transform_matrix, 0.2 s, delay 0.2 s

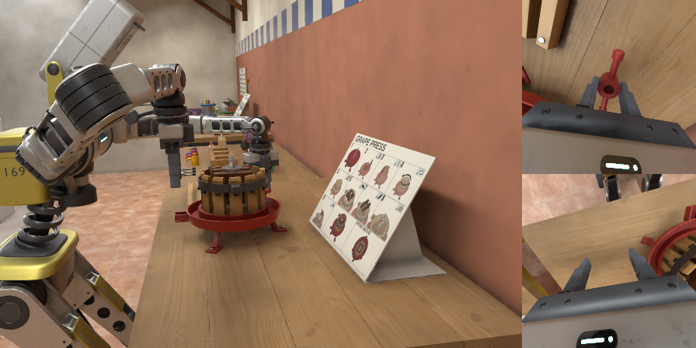R 290 -179 232, 1 1 -100, 0 100 1, 68. L 543 301 73, 0 0 -100, 95 30 0, 36. Base. Camera 344 -1137 445, 13 97 -22, 99 -14 -3
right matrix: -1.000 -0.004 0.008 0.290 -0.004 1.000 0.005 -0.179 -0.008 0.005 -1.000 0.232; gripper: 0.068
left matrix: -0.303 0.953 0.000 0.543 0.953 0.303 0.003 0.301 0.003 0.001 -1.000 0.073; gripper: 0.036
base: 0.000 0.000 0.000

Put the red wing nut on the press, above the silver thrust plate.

right matrix: -1.000 -0.004 0.009 0.290 -0.004 1.000 0.005 -0.179 -0.009 0.005 -1.000 0.232
left matrix: -0.325 0.946 0.001 0.520 0.946 0.325 0.001 0.255 0.001 0.001 -1.000 0.178; gripper: 0.025
